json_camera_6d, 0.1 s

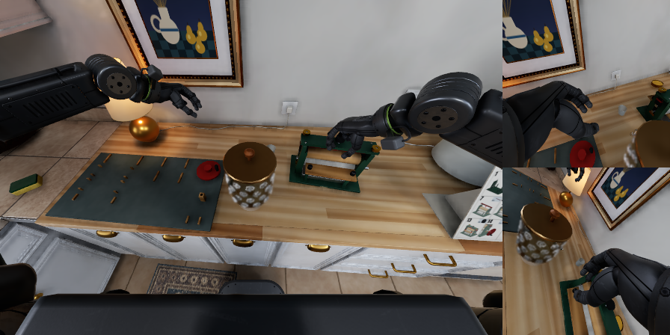R 229 -45 440, 0 62 79, -58 -64 51, 26, tips 13 20 104, 20 59 105, 5 59 106, -8 34 55, -18 33 50. L -169 -175 507, 58 51 64, -3 79 -61, 27, tips 12 -19 105, 20 -59 106, 5 -59 106, -8 -34 55, -18 -33 50. Base. Head 0 52. Camera 661, -1 -62 -78
{"right": {"position": [0.229, -0.045, 0.440], "rotation": [-0.818, 0.454, -0.354, -0.576, -0.642, 0.506], "gripper": 0.026, "thumb": [0.013, 0.020, 0.104], "index": [0.020, 0.059, 0.105], "middle": [0.005, 0.059, 0.106], "ring": [-0.008, 0.034, 0.055], "little": [-0.018, 0.033, 0.050]}, "left": {"position": [-0.169, -0.175, 0.507], "rotation": [0.815, -0.336, -0.472, -0.028, 0.791, -0.611], "gripper": 0.027, "thumb": [0.012, -0.019, 0.105], "index": [0.020, -0.059, 0.106], "middle": [0.005, -0.059, 0.106], "ring": [-0.008, -0.034, 0.055], "little": [-0.018, -0.033, 0.050]}, "base": [0.000, 0.000, 0.000], "head": [0.001, 0.907]}

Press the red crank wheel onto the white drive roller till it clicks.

{"right": {"position": [0.223, -0.052, 0.450], "rotation": [-0.817, 0.455, -0.355, -0.577, -0.637, 0.511], "gripper": 0.027, "thumb": [0.012, 0.019, 0.104], "index": [0.020, 0.059, 0.105], "middle": [0.005, 0.059, 0.106], "ring": [-0.008, 0.034, 0.055], "little": [-0.018, 0.033, 0.049]}, "left": {"position": [-0.175, -0.179, 0.520], "rotation": [0.812, -0.346, -0.471, -0.025, 0.785, -0.619], "gripper": 0.027, "thumb": [0.012, -0.019, 0.105], "index": [0.020, -0.059, 0.105], "middle": [0.005, -0.059, 0.106], "ring": [-0.008, -0.034, 0.055], "little": [-0.017, -0.033, 0.050]}, "base": [0.011, 0.033, -0.025], "head": [0.001, 0.907]}
